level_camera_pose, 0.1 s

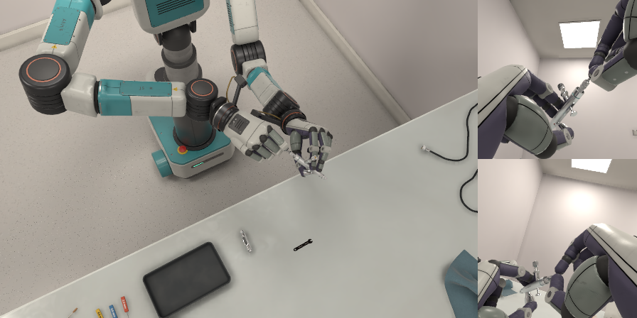R 92 806 434, 76 56 -34, 28 -74 -61, 0, tips 17 39 104, 20 53 102, 7 33 70, -8 29 64, -17 31 57. L 143 848 420, 1 12 -99, -56 82 10, 21, tips 15 -29 122, 23 -65 123, 6 -65 122, -8 -29 64, -17 -31 56. Camera 1928, -1 89 46, 100 1 0
R523701359576556466528426439000t500500500i500500500m500500500r500500500l500500500 L536712355501512401444582510021t500500500i500500500m500500500r500500500l500500500

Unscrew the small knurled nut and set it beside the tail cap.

R523701358576555467546417468000t502511493i502491494r500500499l500500501 L536712355501512401444582510006t503477491i499510497m500511496r500500499l501500501
